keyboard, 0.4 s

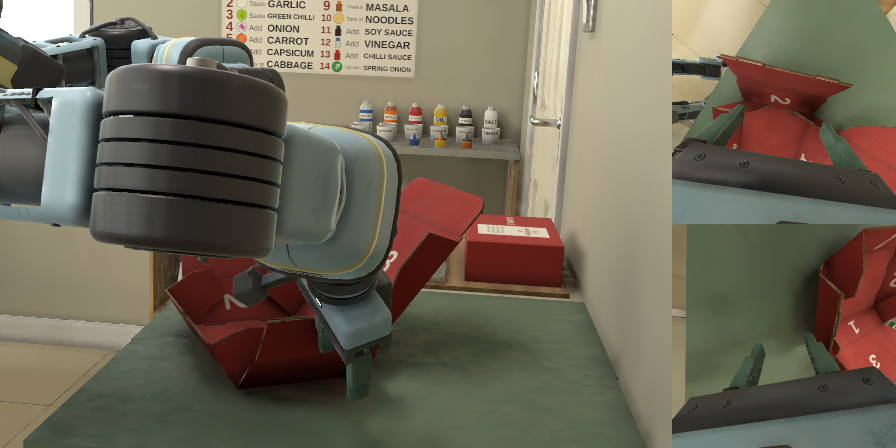R 19 327 884, 5 85 52, -44 -45 77, 56. L -111 295 1222, -1 100 0, 93 1 36, 104. Base. Camera 1192, 1 20 98, 100 -4 0

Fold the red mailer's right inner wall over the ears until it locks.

R> a2 r6 w3 L> f12 s4 q1
